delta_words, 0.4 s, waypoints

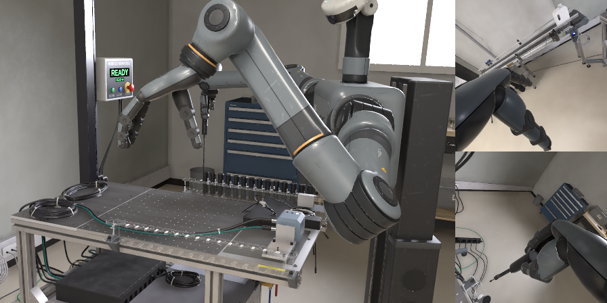R -89 276 1970, -2 100 0, -7 0 100, 17, tips 17 29 123, 25 62 125, 6 63 124, -14 43 56. L -107 156 787, 0 100 0, 100 0 -3, 96, tips 17 13 122, 29 -106 123, 6 -107 125, -18 -107 121. Base. Camera 570, 1 21 98, 100 -3 0

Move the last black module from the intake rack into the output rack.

R left 3 down 149 near 6 cw 20 tipright 1 close 15t503524492i499486495m500489495r500500500 L right 0 tipaway 0 B500500500
